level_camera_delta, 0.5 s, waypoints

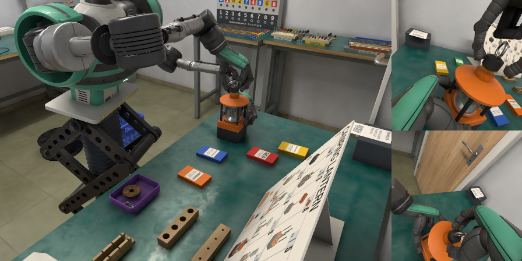R 117 378 895, -1 100 0, 100 1 3, 32, tips 15 23 124, 24 70 125, 6 71 125, -10 41 60, -22 40 55. L 127 502 907, -42 55 -72, -86 0 51, 70, tips 16 -5 125, 23 -90 127, 6 -91 125, -10 -43 56, -22 -42 51. Base. Camera 561, 0 52 86, 100 1 0

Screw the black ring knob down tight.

R501499499501388499500t500500500i500500500m500499500r500498505l501499503 L500500500500500500485t501475498i499512501m500512499r500501500l501501501 B500500500
